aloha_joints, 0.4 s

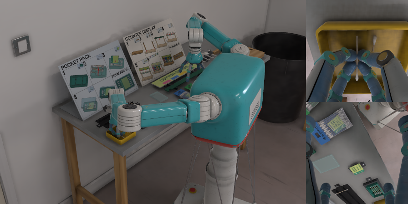R joints 102 46 -52 135 119 -97 25, 242 -110 990, 0 0 -100, 0 100 0, 126, tips 0 -73 123, 72 0 123, 0 72 123, -72 0 123. L joints 85 77 -85 113 -85 75 -7, 438 317 819, 0 -1 -100, 50 -87 1, 6, tips 0 10 123, 9 0 123, 0 -10 122, -10 0 122. Torso joints 326. Base. Camera -425 1617 2000, 39 -75 -54, -89 -46 0
[1.475, 1.336, -1.477, 1.966, -1.492, 1.306, -0.127, 0.05, 0.000, 0.010, 0.123, 0.009, 0.000, 0.123, 0.000, -0.010, 0.122, -0.010, 0.000, 0.122, 1.784, 0.805, -0.909, 2.361, 2.075, -1.692, 0.445, 1.00, 0.000, -0.073, 0.123, 0.072, 0.000, 0.123, 0.000, 0.072, 0.123, -0.072, 0.000, 0.123, 0.326, 0.000, 0.000, 0.000]

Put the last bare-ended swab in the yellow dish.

[1.476, 1.337, -1.477, 1.966, -1.492, 1.305, -0.127, 0.09, 0.000, 0.013, 0.123, 0.012, 0.000, 0.123, 0.000, -0.013, 0.122, -0.012, 0.000, 0.122, 1.784, 0.805, -0.910, 2.361, 2.075, -1.692, 0.445, 1.00, 0.000, -0.073, 0.123, 0.072, 0.000, 0.123, 0.000, 0.072, 0.123, -0.072, 0.000, 0.123, 0.326, 0.000, 0.000, 0.000]
